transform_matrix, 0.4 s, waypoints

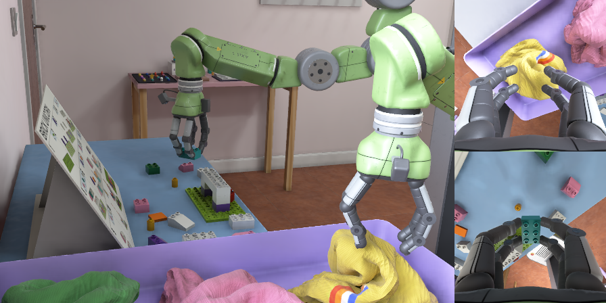R 502 -411 94, 1 -1 -100, -84 -54 0, 25, tips 18 -19 146, 18 22 146, -18 21 146, -18 -20 145. L 539 244 150, 0 0 -100, 71 -71 0, 42, tips 18 29 147, 18 -29 147, -18 -29 147, -18 29 147. Base. Camera 1063 672 460, -50 -81 -29, -85 52 3
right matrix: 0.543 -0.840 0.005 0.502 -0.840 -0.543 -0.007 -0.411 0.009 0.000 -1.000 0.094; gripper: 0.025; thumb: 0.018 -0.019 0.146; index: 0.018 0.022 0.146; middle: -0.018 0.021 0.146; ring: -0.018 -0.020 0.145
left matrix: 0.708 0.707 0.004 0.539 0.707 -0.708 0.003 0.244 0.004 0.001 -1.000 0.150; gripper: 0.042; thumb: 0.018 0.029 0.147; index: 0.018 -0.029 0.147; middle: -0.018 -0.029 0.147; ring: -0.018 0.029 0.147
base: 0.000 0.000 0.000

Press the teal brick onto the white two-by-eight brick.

right matrix: 0.131 -0.991 -0.002 0.510 -0.991 -0.131 0.001 -0.322 -0.002 0.002 -1.000 0.114; gripper: 0.010; thumb: 0.018 0.010 0.130; index: 0.018 -0.020 0.123; middle: -0.018 -0.019 0.123; ring: -0.018 0.019 0.124
left matrix: 0.708 0.707 0.004 0.539 0.707 -0.708 0.001 0.245 0.004 0.002 -1.000 0.151; thumb: 0.018 0.030 0.147; index: 0.018 -0.028 0.146; middle: -0.018 -0.028 0.146; ring: -0.018 0.028 0.146
